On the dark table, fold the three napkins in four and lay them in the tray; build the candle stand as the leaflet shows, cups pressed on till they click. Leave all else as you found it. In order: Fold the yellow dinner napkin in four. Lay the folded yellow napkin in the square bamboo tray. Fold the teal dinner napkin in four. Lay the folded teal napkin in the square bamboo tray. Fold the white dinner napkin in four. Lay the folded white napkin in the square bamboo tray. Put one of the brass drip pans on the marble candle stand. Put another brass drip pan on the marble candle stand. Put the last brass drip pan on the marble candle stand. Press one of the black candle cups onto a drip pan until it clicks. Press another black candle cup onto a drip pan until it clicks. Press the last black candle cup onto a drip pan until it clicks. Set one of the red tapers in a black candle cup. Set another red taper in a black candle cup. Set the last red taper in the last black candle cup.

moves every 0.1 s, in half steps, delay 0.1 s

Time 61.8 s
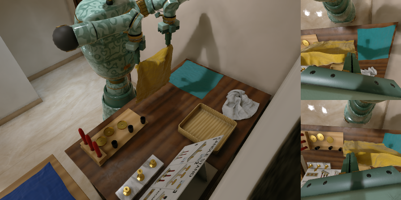C546 R481642452500600500544500590001e421584411 L522642496500600500587500550002e556590560

hold
hold
hold
hold
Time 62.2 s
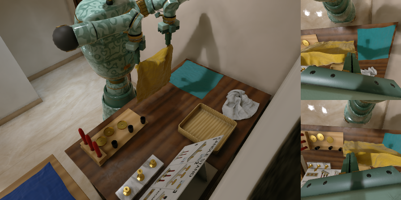C546 R481642452500600500544500590001e421584411 L522642496500600500587500550002e556590560

hold
R493502507 L491504508
R485508513 L484510515
R479518519 L479518519e504514502
R481528518 L482528516
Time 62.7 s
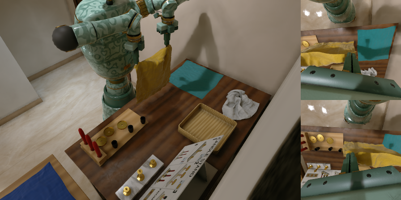C546 R479643454500600500544500590001e421584410 L520643498500600500587500550002e556590561

R497538503 L497538503
R513542488 L513540488
R522542480 L524540478
R525540477 L527540476
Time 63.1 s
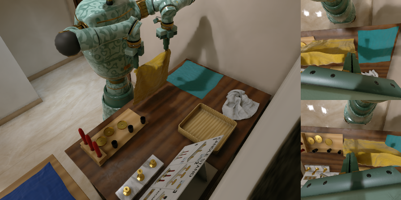C546 R479652453500600500543500590001e422589409 L520652498500600500587500550002e558596560

R525538477 L526540479
R527538476 L526538479
R527538476 L527538476
R527538476 L527538476
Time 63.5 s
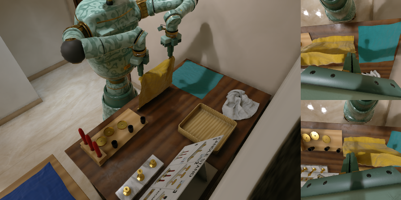C546 R485660448499600500543500590001e426596408 L526660493500600500587500550002e559603558

R527538476 L527538476
R527536476 L527536476
R527536476e510538496 L527536476
R525536474501500499500 L527536476
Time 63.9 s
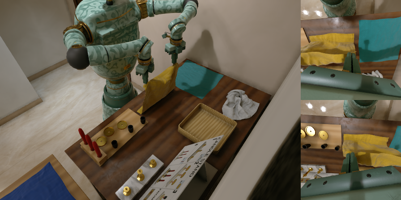C546 R491669442499600500543500590001e429602407 L532669487500600500587500550002e560609554

R527536473 L528536474
R530536473 L530536473
R531534475 L530534473
R530534473 L531534475
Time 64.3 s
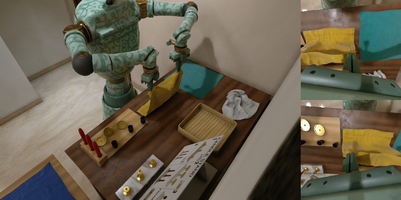C546 R497677436500600501543500590001e432610407 L538677481499600500587500550002e559615551

R528532472 L530532473
R530532473 L530530473
R530530473 L530530473
R528528474 L528528474
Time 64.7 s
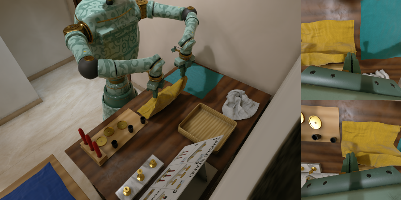C546 R504684430499600501543500590001e436616408 L545684475500600500587500550002e558620547

R521520481 L521520481500498500500
R513512488 L513512488
R506504495
hold
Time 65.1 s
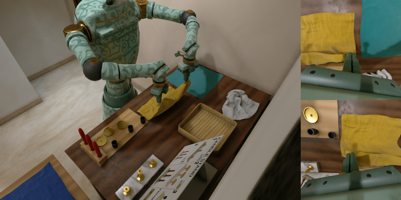C546 R508688426500600500543500590001e439620410 L549688471499600500586501550002e557624543

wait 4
L499498501
hold
hold
R497506503 L496504501
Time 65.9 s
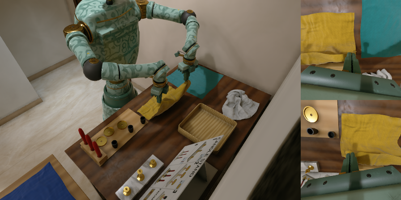C546 R508688426500600500543500590001e439620410 L549688471499600500586501550002e557624543

R493514507 L491512505
R485524511 L487524509e501522507
R482532513 L482534513
R479538516 L478540517
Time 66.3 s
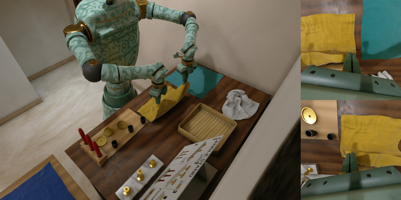C546 R506692428500600500543500590001e438621410 L547692472499600500586501550002e557626543

R476540519500502500500 L478540520501502499500
R475540520 L476540522
R475538520500502500500 L475538520500502500500
R475538520 L475538520
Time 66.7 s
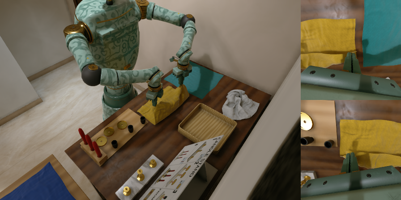C546 R501701432500600500544500590001e436626409 L542701476500600500587500549002e557631546

R474538521500502500500 L475538520500502500500
R474536521 L475538520
R472536523500502500500 L474538521500502500500
R474536521 L472536523
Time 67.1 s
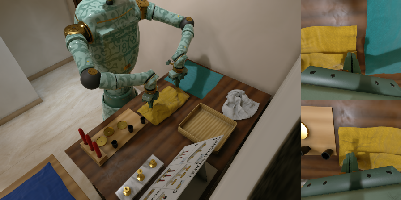C546 R496710436500600500545500589001e433631408 L537710481500600500588500548002e556636548

R472536523500502500500 L473536524500502500500
R472534523500502500500 L472534523
R471534524500502500500 L471534524500502500500
R472532526500502500500 L471532524
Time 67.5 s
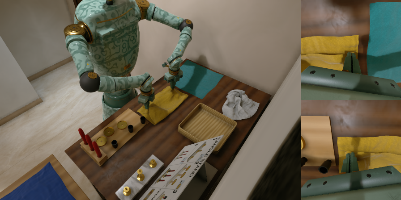C546 R490718441500600500546500589001e431635409 L531717486500600500588500547002e556641550

R473528524500502500500 L475528523500502500500
R479520519 L479522519
R485514511 L487514512
R494506505 L493506507
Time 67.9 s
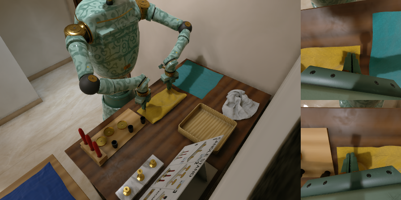C546 R485723446500600500547500588001e430639409 L526723490500600500589500546002e555645552

hold
R499498501
hold
L500498500
R497490503 L497488503
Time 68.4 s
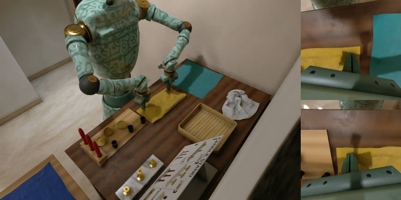C546 R484724446500600500547500588001e429640409 L525724491499600500589500546002e555645553

R493482507 L493482507
R488486511 L487486512
R484498515 L482498516
R485510513 L485510513
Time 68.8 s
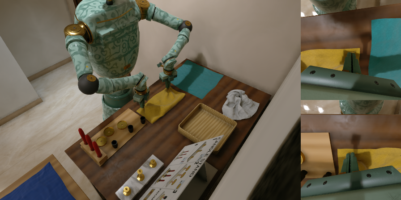C546 R483721448500600500547500588001e429638408 L523721492500600500589500546002e555644554

R490516509500500500517 L490518509500500500516
R494512505 L494514505
hold
hold
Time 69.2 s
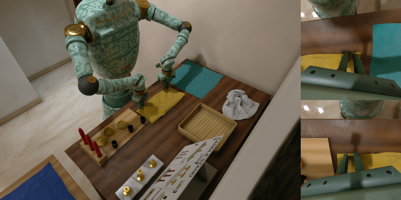C546 R481724449500600500547500588018e428640409 L522724494499600500589500546018e555646555

R500500500500500500514 L499498501500500500514
L501498501
R499498499 L503498503
R497492497 L503492503
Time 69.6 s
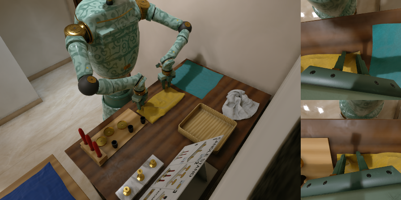C546 R481724449500600500547500588032e428640409 L522724494499600500589500546032e555646555

R497484497 L501484501
R499468499 L500468500
R501452499 L501452499
R503444497 L503444497
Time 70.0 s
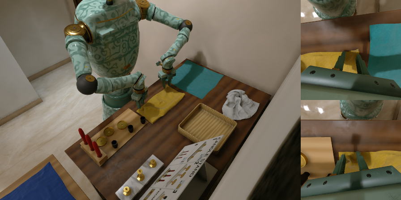C546 R480719449500600500547500588032e427638408 L522719495500600500589500546032e556644555

R503446497 L503448497
R503466497 L501466499
hold
hold
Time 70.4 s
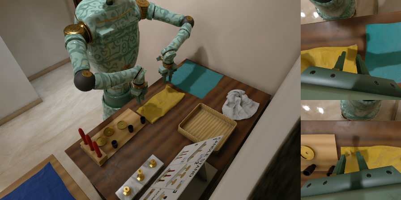C546 R481710448500600500548500588032e427631406 L523710494500600500589500546032e558637555

R499500501
L497500500
R501500499500496500500
R506500495500488500500 L497500497
R510500491500478500500 L493502493499498499500
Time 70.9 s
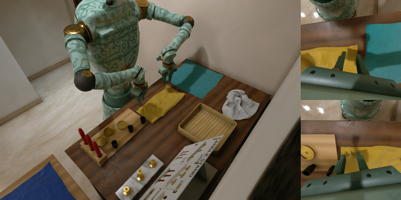C546 R481710448500600500547500589032e427631406 L523710494500600500589500546032e558637555

R513498488500470500500 L491502490499496499500
R515498487499466499500 L489502491500496500500
R515500487499464499500 L491502490500496500500
R515500487500462500500 L491504490499494499500
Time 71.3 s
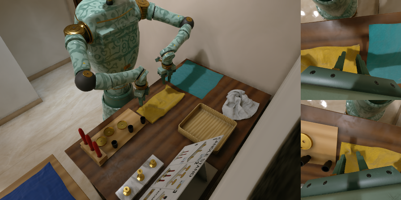C546 R484710445500600500527500596032e428632406 L521711492500600500588500548032e557638553

R516500485500462500503 L488504490499494499500
R518498487500464500500 L488502490
R516498488501464499500 L491502490500496500500
R516500488500464497500 L491502490497494500500
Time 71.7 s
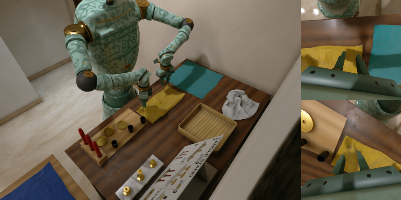C546 R488710442499600500499500600035e429633407 L519711490501600499586500551032e556639549

R515500487499464499500 L489502488497496500503
R516500488500462500500 L488502490500496500500
R515500489500462500500 L491504490500496500500
R513500488499464499500 L491504490499496499500
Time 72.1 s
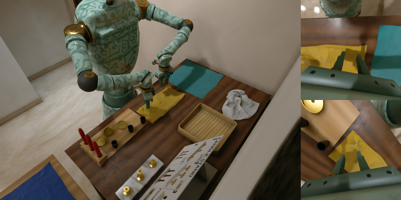C546 R491710439500600500472500596035e430634408 L517712487501600499584500554035e555640547

R515498489499464499503 L488502490499496499500
R515498489500464500500 L488502490500496500500
R515500489500462500500 L491502490500494500500
R513502491501462499500 L491502490
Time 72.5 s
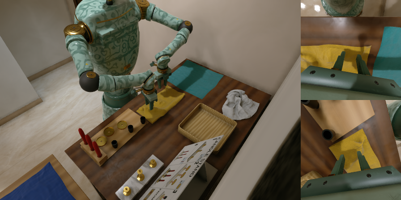C546 R494710437500600500446500584038e431635408 L514713485501600499582500557035e554640544

R515500492500464497500 L489502488499496499500
R516500491499464499500 L489502488499496499500
R517500492500462500500 L491502490499496499500
R519500494500462500500 L491502490499494501500
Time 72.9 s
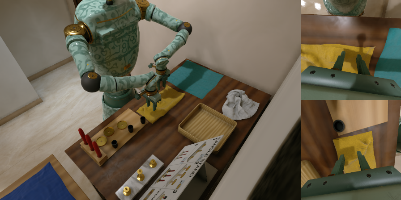C546 R498711435500600500425500566038e433636409 L512714482502600498580499559035e553641540

R520500498499464499500 L489502488499494501500
R523502501499464499500 L488502490499496499500
R524504500500464500500 L489502491499496499500
R525504504501464499500 L491504490
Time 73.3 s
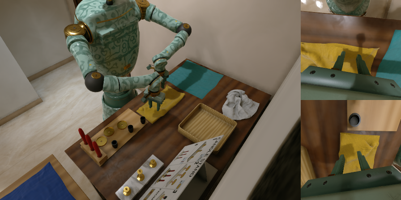C546 R503711434500600500409500542038e436638412 L510714480502600498578500562035e551642538

R527502505500464497500 L491504490500496500500
R528502507499464499500 L488502490500496500500
R527504508500464500500 L488502490499496499500
R526504511500462500500 L491502490499494499500
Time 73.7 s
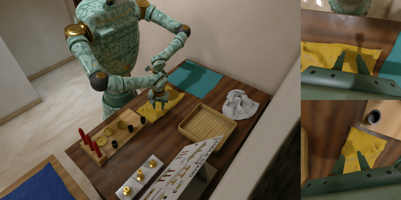C546 R508712435500600500401500516038e441640415 L508715477502600497576500565035e549642535

R525504512499462499500 L491502490500494500503
R523504514500464497500 L489502488500496500500
R521506514501464499500 L488502490497496500500
R519506515500464500500 L489502491497496500500
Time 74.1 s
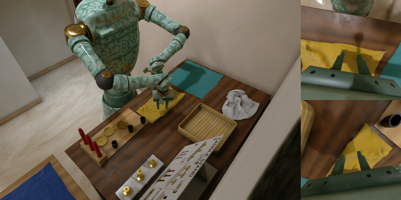C546 R514713437500600500401500487038e446642419 L506716475503600497574500568038e548643532

R519506518499464499500 L491504490500496500500
R520506519500464497500e519502518 L491504490500496500500
R520508519500464497500 L488502490499496499500
R520508519499462499500 L489502488499496499500
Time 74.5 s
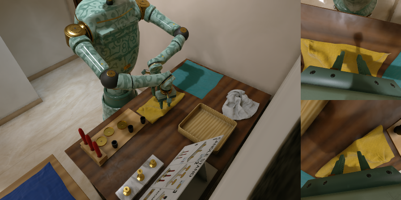C546 R519715441500600500408500460038e450643423 L504717473503600497572500570038e546644529

R520510522500462500500 L491502490499496499500
R522510521500464500500 L491502490500496500500
R519510521500468500500 L492502491500496500500
R515506516500476497500 L493500493
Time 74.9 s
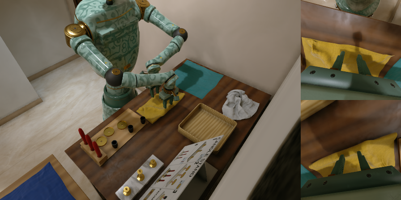C546 R523717445499600500423500436038e455645429 L502718470504600496569500572038e544644527

R509502510500486497500 L494500497499498499500
R504500504500494500500 L496500498
R500500503500498500500
hold
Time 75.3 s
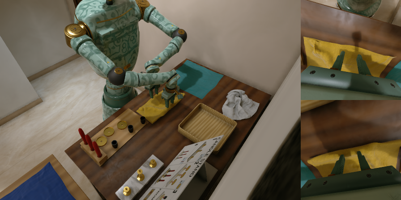C546 R526718447500600500432500427038e457646432 L501718469505600496568500573038e543645525

hold
R499502499 L499502501
R499506499 L499506501
R497510500 L497510503
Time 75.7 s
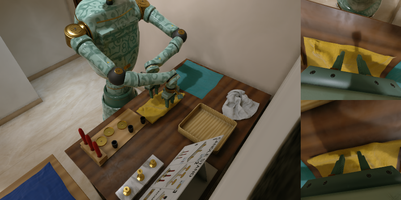C546 R526718448500600500432500427038e457646432 L500718469505600496568500573038e543645525

R497514500 L496514504
R497516500 L496518504
R497518500 L498520504
R497518500 L499518501
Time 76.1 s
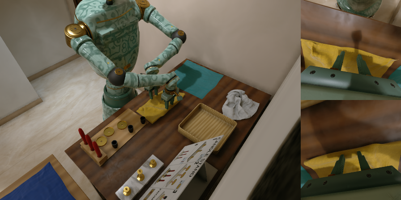C546 R525721447500600500432500427038e457648432 L500721470505600496568500573038e542647526

R497516500500500500497 L500516500
R500512500 L499512501
R500508500 L499508501
R500506500500500500509 L500504500
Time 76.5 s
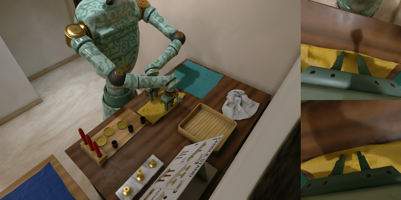C546 R525725447500600500432500427038e457650434 L500725470505600496568500573038e541649526

hold
hold
hold
hold
R500504500501500499495 L500502500500500500495
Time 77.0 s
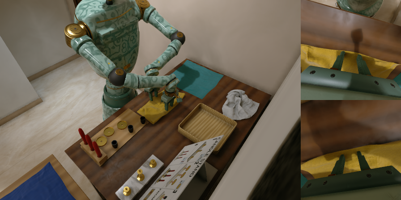C546 R525725447500600500432500427038e457650434 L500725470504600496568500573038e541649526

hold
hold
hold
R499504501500500500496 L500504500500500500496
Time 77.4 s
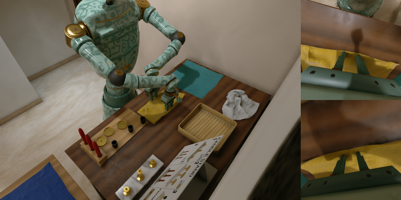C546 R525725447500600500432500427033e457650434 L500725470504600495568500573033e541649526

hold
hold
hold
R501504501501500499495 L501504501501500499496
hold
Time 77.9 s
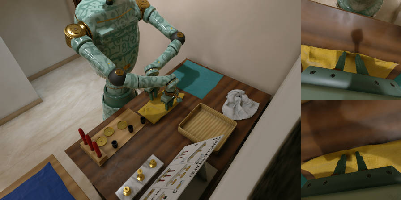C546 R525725447500600499432499427029e457650434 L500725470504600495568501573029e541649526

hold
R499504501501500501500
R499504501501500501496 L501504501501500501495
hold
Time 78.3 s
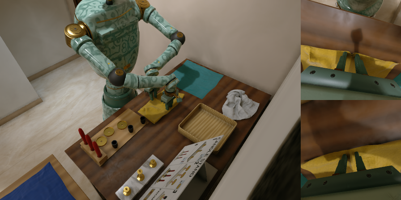C546 R525725447500600500432500427024e457650434 L500725470505600496568500573025e541649526

hold
hold
R500504500501500499495 L501504501500500500496
hold
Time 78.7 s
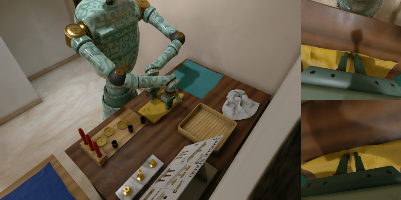C546 R525725447500600500432500427016e457650434 L500725470504600496568500573016e541649526

hold
hold
R500504503500500500496 L500504500500500500495
hold
hold
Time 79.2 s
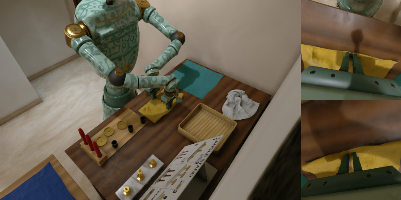C546 R525725447500600500432500427012e457650434 L500725470504600496568501573012e541649526

R500504500
R500504500501500501496 L500504503501500499497
hold
L500504500500500500500
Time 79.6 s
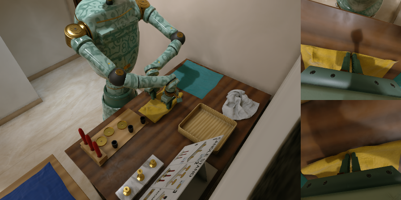C546 R525725447499600500432499427007e457650434 L500725470505600496568500573008e541649526

hold
R499504501501500499495 L500504500500500500495
hold
hold
hold
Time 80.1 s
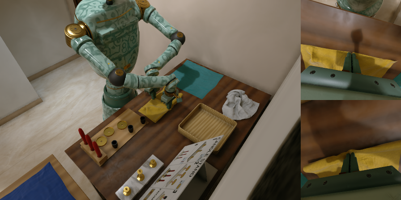C546 R525725447500600500432500427002e457650434 L500725470504600496568500573002e541649526

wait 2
R500494500 L499492501
R500480500 L499480501
R500456500 L500458500
R500438500 L500438500501500501500
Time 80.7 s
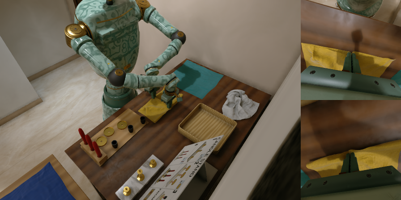C546 R525722447500600500432500427002e456649433 L500722470504600496568500573002e542648526

R500428500 L500428500
R500426500e502454479 L500426500
R501424499 L500424497501500501500
R501426499 L499426499
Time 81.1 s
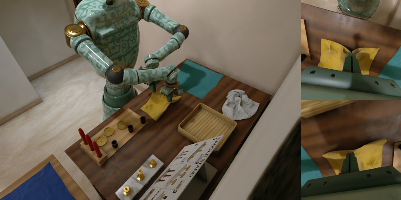C546 R525706447500600500432500427002e456641428 L500707469504600496568500573002e545639525

R501426499 L500426500
R503426497 L503426497501502501500
R503428492500506500500 L509428498503508503500e508458503
R502436487500516500500 L516436499503516503500
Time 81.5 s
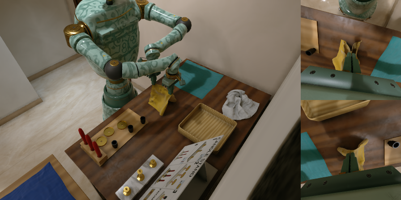C546 R526690446500600500431500428002e457632425 L501691469503600497569500572002e547627524

R498450483499526501500 L521450502501524501500
R495466480499532501500 L524466503503532500500
R494476478501534501500 L525476504503534500500
R492480480501536501500 L527482503501534501500
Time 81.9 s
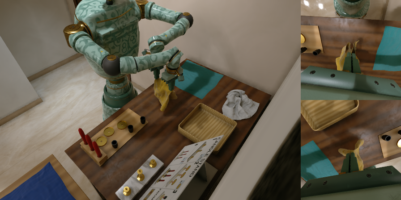C546 R525681442500600500418500443002e456624423 L506681469501600498582500557002e550621527

R492484483500536500500 L527484503500536500500
R491488484499534501500 L528488504500536500500
R489488485499534501500 L528488501501534499500
R489490488500534500500 L528490498503534500500
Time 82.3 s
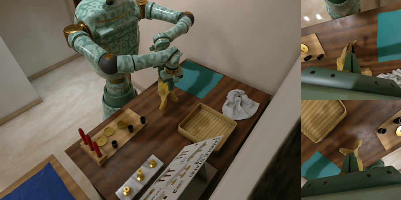C546 R524678438500600500406500466002e454621421 L512678470500600498594500534002e552622531

R489490488500534500500 L528492498500536500500e504516510
R488492490500536500500 L528492498500536500500
R488492492501536501500 L530494497500534500500
R488494492501534501500 L527494494501534499500
